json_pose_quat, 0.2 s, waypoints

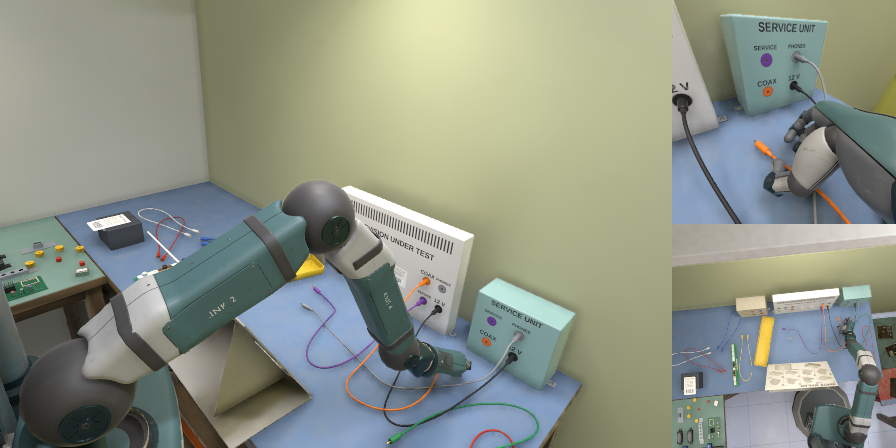R 713 122 21, 32 52 -79, 85 -53 0, 17, tips 17 25 106, 17 69 108, 7 44 74. Base. Camera 157 -439 720, 39 81 -43, 91 -41 5
{"arm": {"position": [0.713, 0.122, 0.021], "rotation": [0.158, -0.826, -0.460, -0.284], "gripper": 0.017, "thumb": [0.017, 0.025, 0.106], "index": [0.017, 0.069, 0.108], "middle": [0.007, 0.044, 0.074]}, "base": [0.000, 0.000, 0.000]}

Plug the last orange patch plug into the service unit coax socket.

{"arm": {"position": [0.725, 0.135, 0.016], "rotation": [0.157, -0.827, -0.460, -0.282], "thumb": [0.017, 0.024, 0.106]}}
